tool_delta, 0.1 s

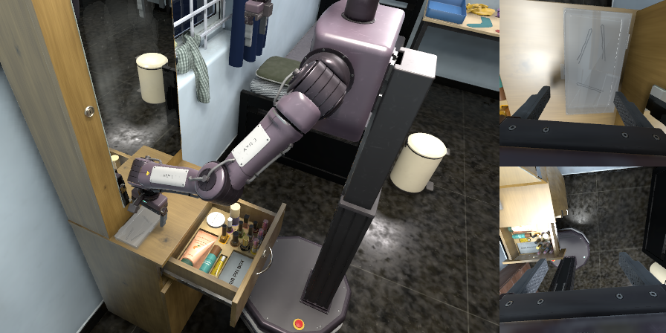R 59 488 1173, 0 100 0, 41 0 91, 110. L -267 975 768, -12 99 6, -88 -13 45, 98. Base. Camera 1730, 6 68 73, 100 -8 0

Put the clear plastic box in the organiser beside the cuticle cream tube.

R500500500 L510513506499501495500 B500500500
